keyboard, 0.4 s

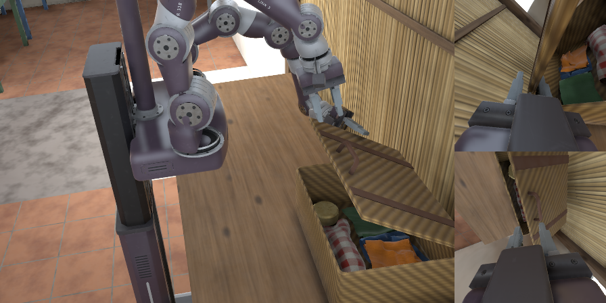R 195 537 968, 24 97 2, 97 -24 7, 36. L 334 751 1184, 53 10 -84, -44 88 -17, 29. Base. Camera 1011, -4 54 84, 100 8 0

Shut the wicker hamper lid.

L> a7 f12 s1 i1 l5 x1
